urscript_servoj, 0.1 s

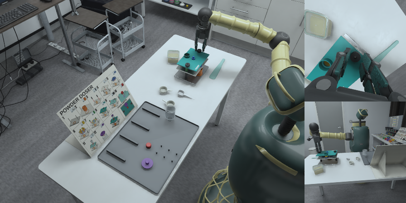R joints 118 73 80 99 -79 -105 90, 666 -533 162, 0 0 -100, -89 -45 0, 34. Torso joints 386. Base. Camera 160 798 1185, 37 -55 -75, -84 -55 -1
servoj([2.0596, 1.2772, 1.3883, 1.7343, -1.3850, -1.8271, 1.5728])
rq_move(177)
set_torso([0.386])
set_base([0.000, 0.000, 0.0000])

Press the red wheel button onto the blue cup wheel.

servoj([2.0788, 1.2602, 1.3907, 1.7411, -1.3652, -1.8411, 1.5735])
set_base([0.000, 0.000, 0.0002])
